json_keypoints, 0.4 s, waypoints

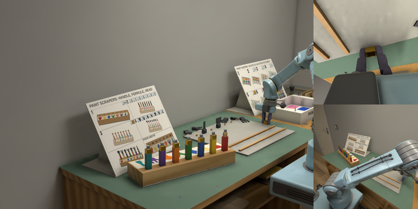R 501 -342 874, 1 9 -100, 99 -12 0, 22. Base. Camera -519 1579 1526, 66 -70 -26, -73 -69 0
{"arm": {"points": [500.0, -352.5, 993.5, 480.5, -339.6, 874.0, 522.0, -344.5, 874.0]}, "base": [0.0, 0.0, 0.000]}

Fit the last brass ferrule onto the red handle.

{"arm": {"points": [500.0, -352.5, 993.7, 491.3, -340.9, 874.1, 511.1, -343.2, 874.1]}, "base": [0.1, 0.2, 0.000]}
